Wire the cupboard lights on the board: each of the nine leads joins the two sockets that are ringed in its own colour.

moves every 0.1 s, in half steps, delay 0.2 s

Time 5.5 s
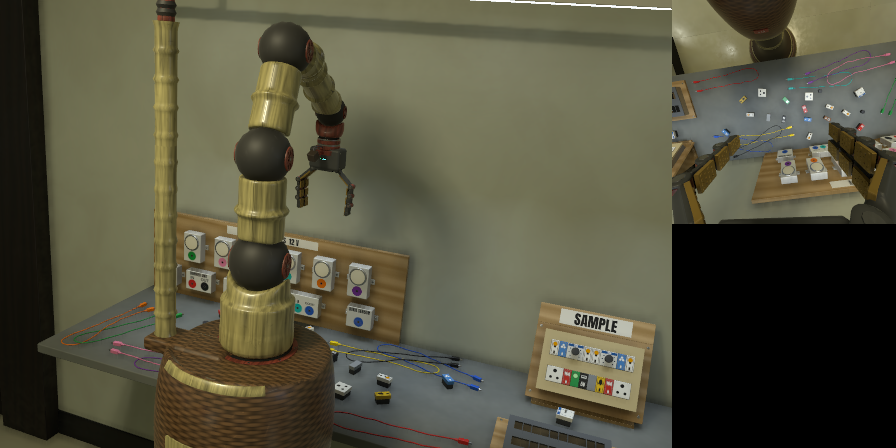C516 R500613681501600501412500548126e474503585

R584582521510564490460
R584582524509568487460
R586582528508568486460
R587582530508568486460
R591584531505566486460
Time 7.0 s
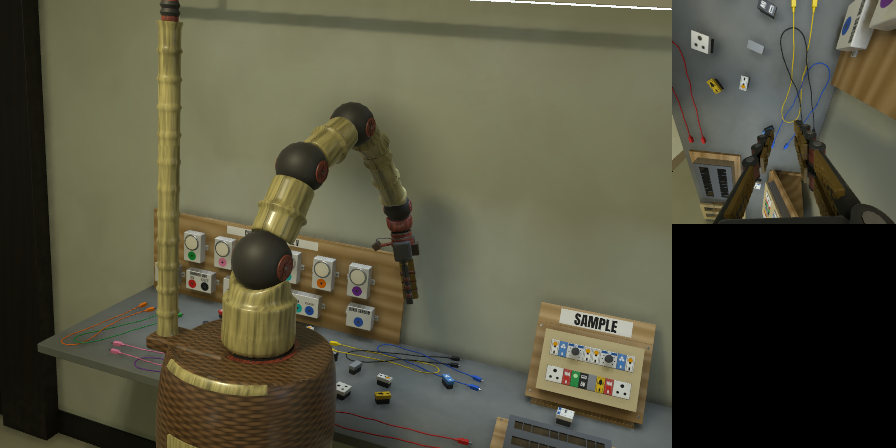C516 R571680704523597495518501598033e511544636

R596576525
R591578524
R588580522
R573578518
R558572515
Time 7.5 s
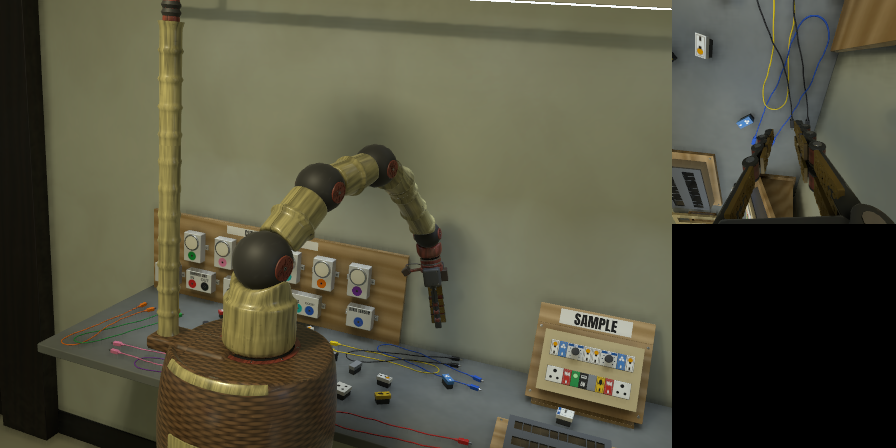C516 R596702711523597495518501598033e528570644

R537560510
R520548507
R505526504
hold
hold
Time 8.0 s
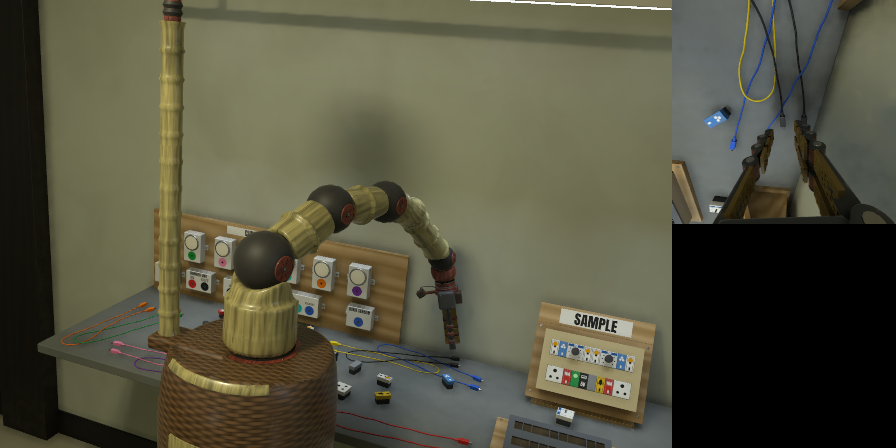C516 R608719714523597495518501598033e536593648

hold
hold
R498496499
hold
hold
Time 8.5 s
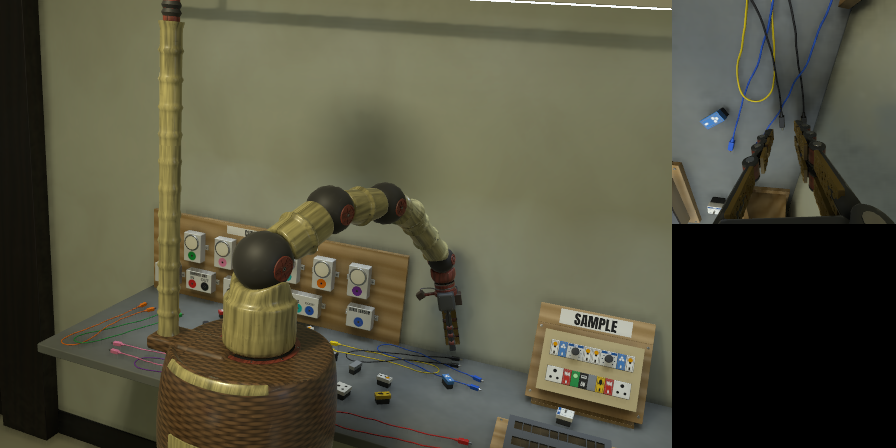C516 R608719714524597496517500598033e536595648

hold
hold
R497494498
R495492496
hold
R495492496
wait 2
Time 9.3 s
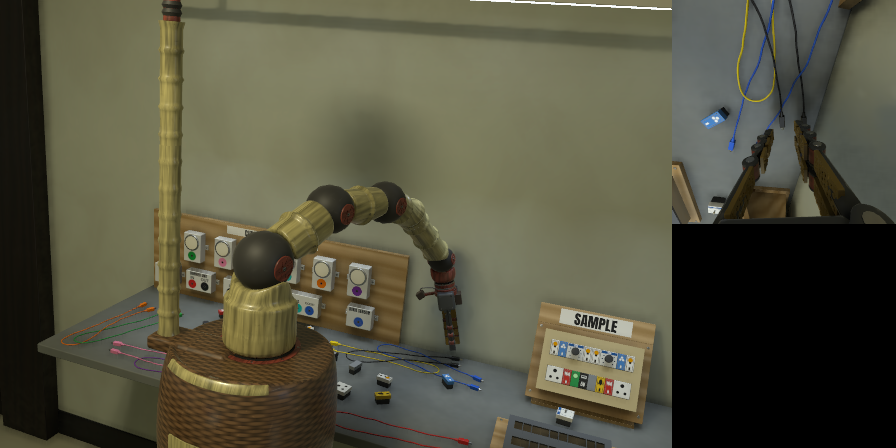C516 R608719714524597496517500598033e536594648

R512508494500500500489
R527522490
R535532486
R534534487
R523538489
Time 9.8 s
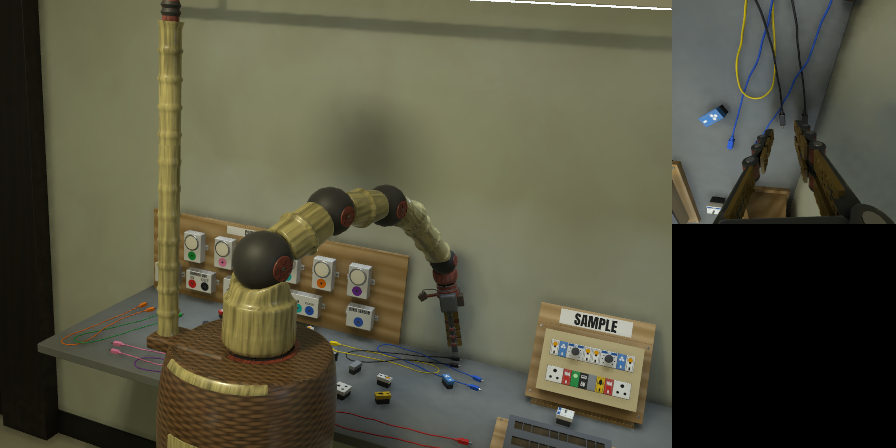C516 R611721713524597495517500598032e538597647

R509542494
R500536497
R498526496
R497510498
hold
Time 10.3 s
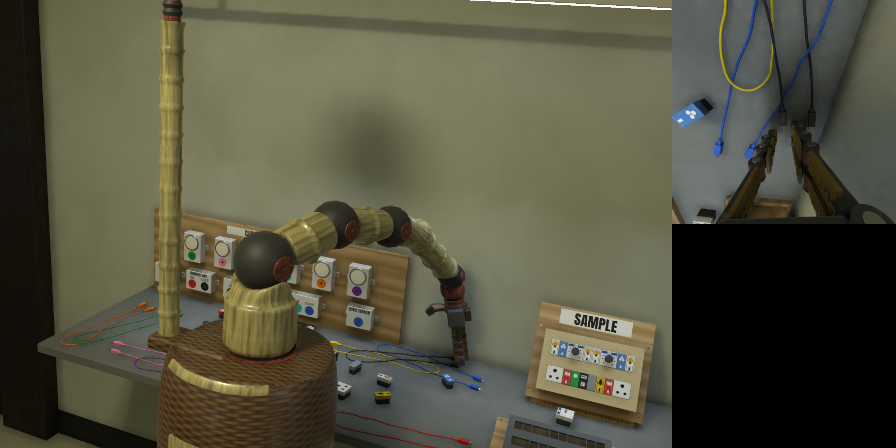C516 R617732712523597495517501598022e541610646

hold
hold
hold
R497498498
R497500498
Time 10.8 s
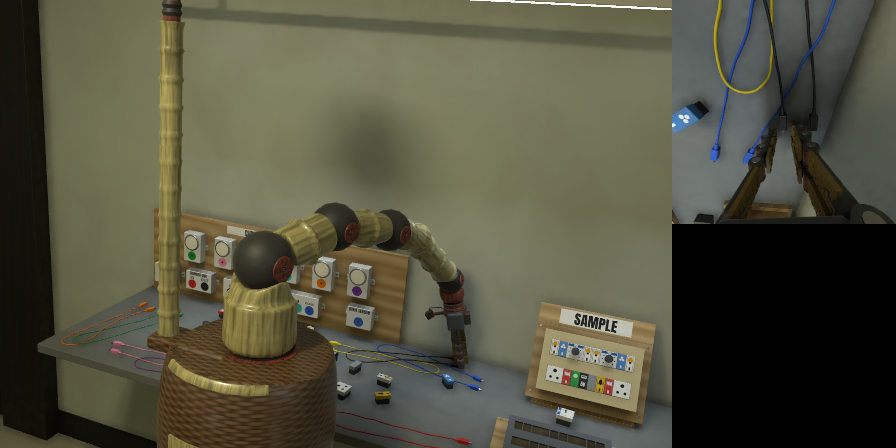C516 R617734712524597496517500598022e541612646

R498502496
R495496496
hold
R497496498
hold
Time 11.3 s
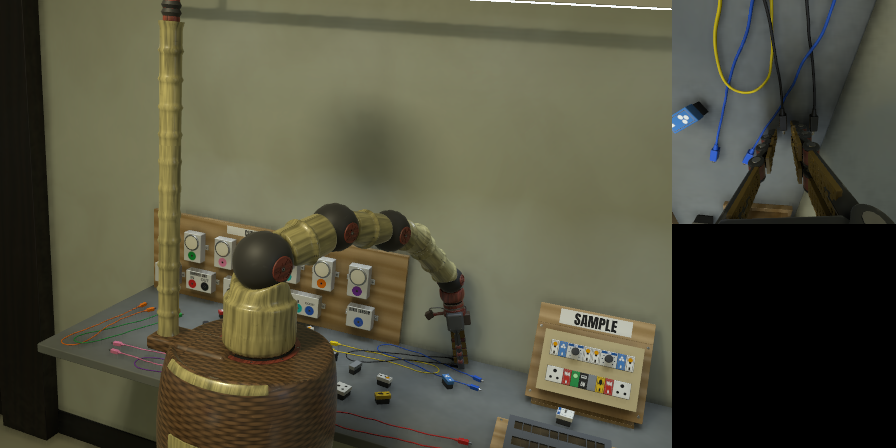C516 R616735712524597496517500599022e541612646

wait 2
R494494498
R488492499
R478492499
R472492502
R468494504
R469494502
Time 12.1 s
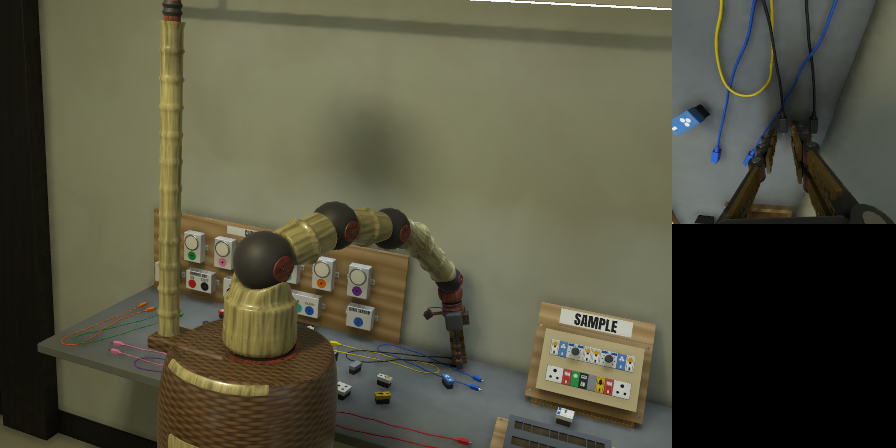C516 R615734712524597496517500598022e540610647

R474496501
R481496499
R490496500
R496496499500500500478
R495500496
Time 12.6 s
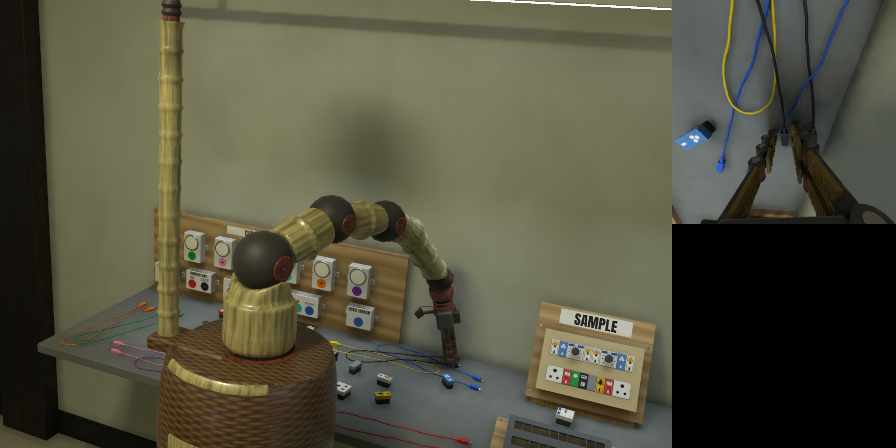C516 R608734713524597496517500599022e537606648

hold
hold
hold
hold
hold
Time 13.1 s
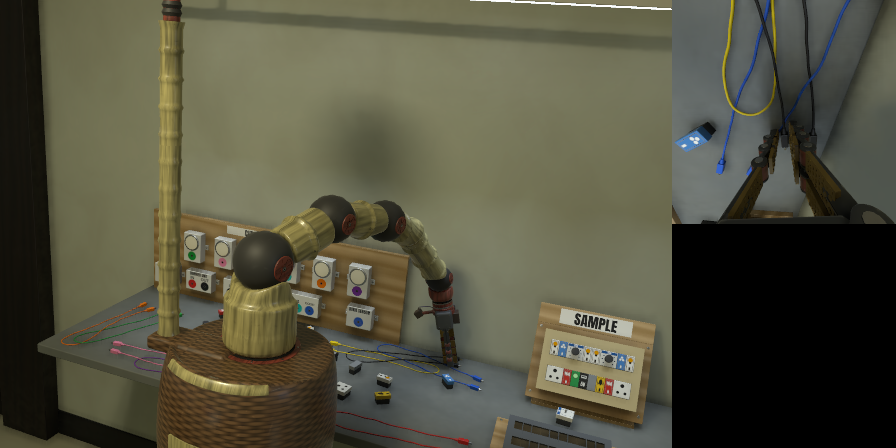C516 R608735713524597496517500599012e537606648

hold
hold
hold
hold
hold
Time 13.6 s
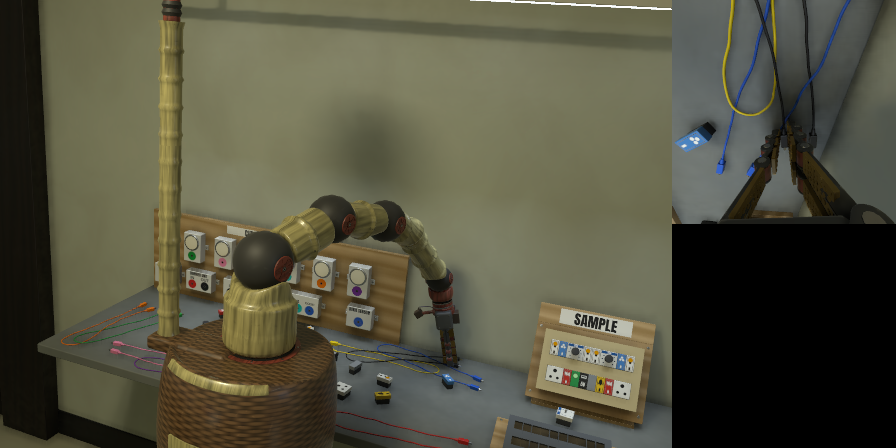C516 R608735713524597496517500599010e537606648

R496468499
R490438503500498500500
R476404512500488500500
R460390518500476500500
R448380527500462500500
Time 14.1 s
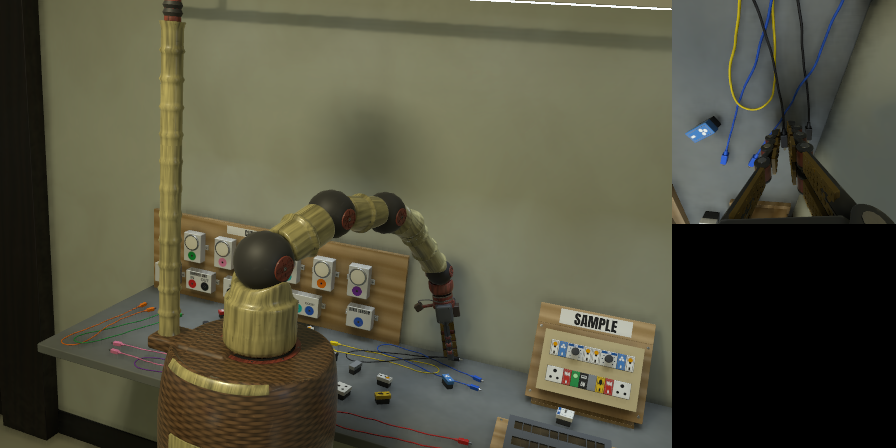C516 R607727714524597496516500599010e537601648

R439384530499450502500
R433390535499440502500
R431392537499434502500
R438390532499430502500
R441384527499426502500
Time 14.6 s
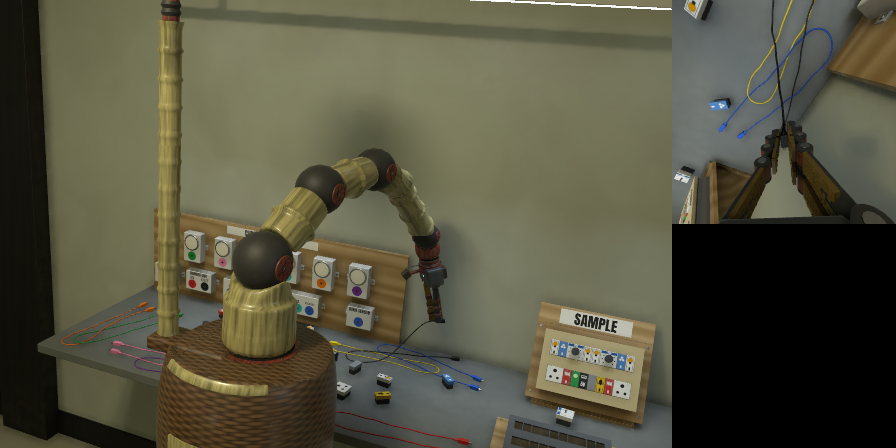C516 R593698722524597507474500597010e527573646

R449380523499428502500
R454376519499430502500
R460374518499434502500
R463372517500442500500
R466370517500454500500
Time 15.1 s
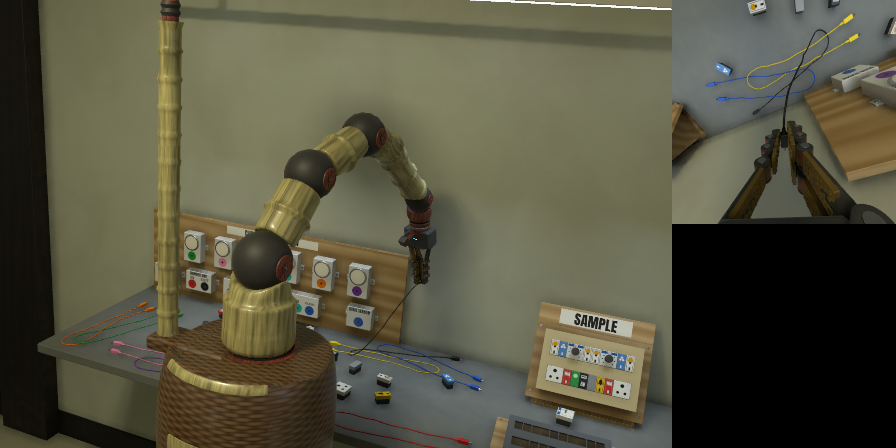C516 R579668728515597519422500562010e518550639

R465368514499466502500
R467366511500480503500
R470366503
R478366489
R487366473
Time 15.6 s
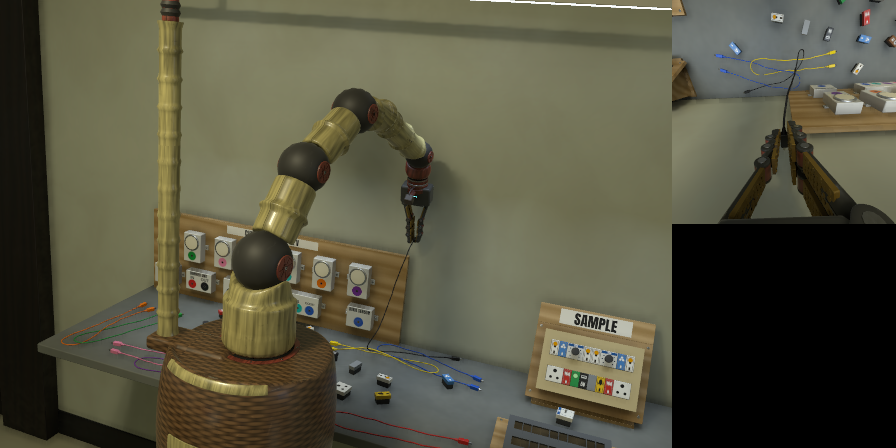C516 R570635732508597523406500535010e511536631

R498368459
R506372447
R513376438
R518382431
R524386426
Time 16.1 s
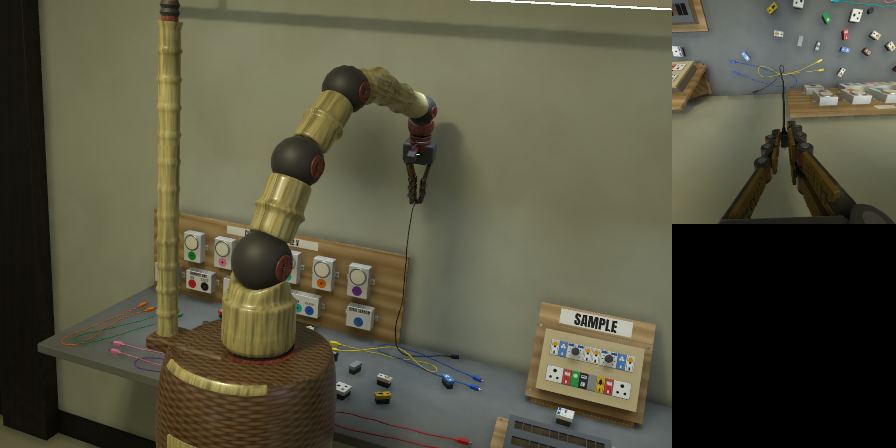C516 R568602723508597524406499535010e505523620

R526390420
R528394417
R530396413
R533400410
R534402409
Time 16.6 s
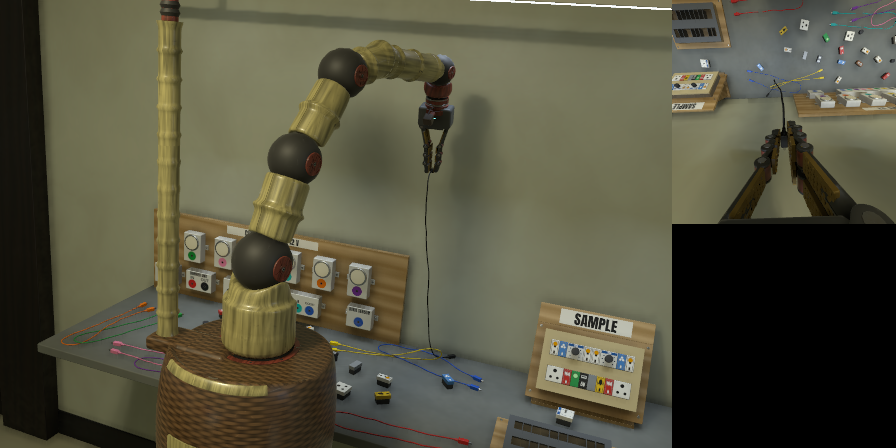C516 R575574703508597524406499534010e503514606

R535406404
R537408404
R537410404
R536414405
R533422413
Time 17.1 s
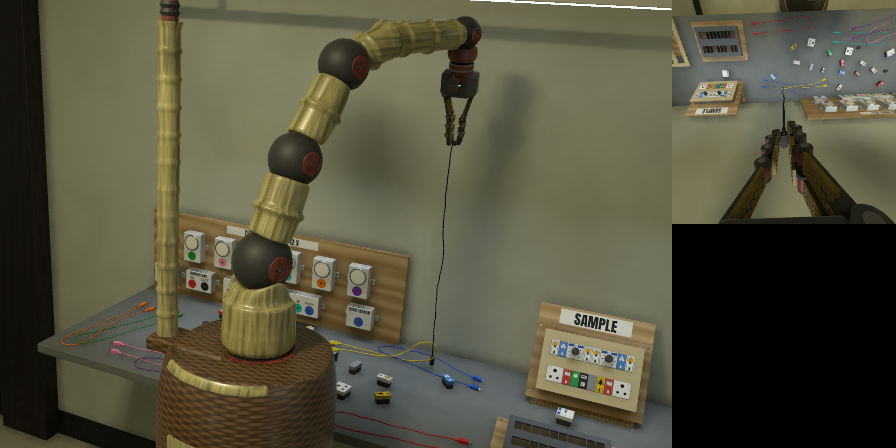C516 R584550679508597524406499534010e503509595

R531434423
R524446436
R519458450
R508476471
hold
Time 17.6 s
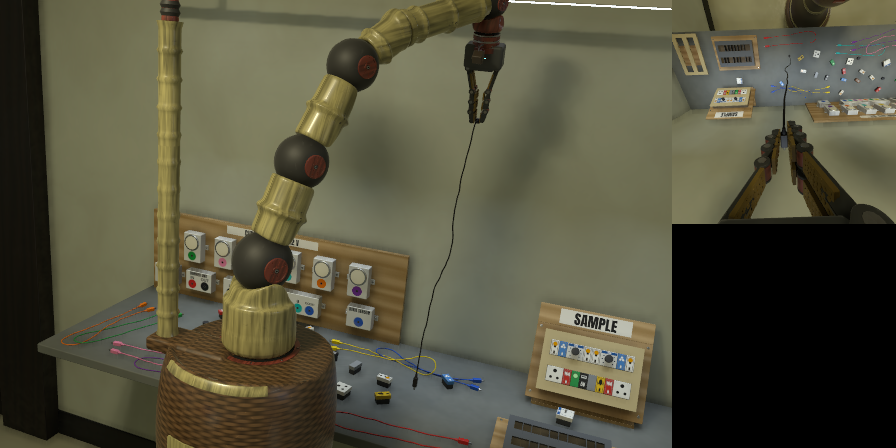C516 R592533659508597524406499534010e507509589

R494496498
hold
hold
hold
hold
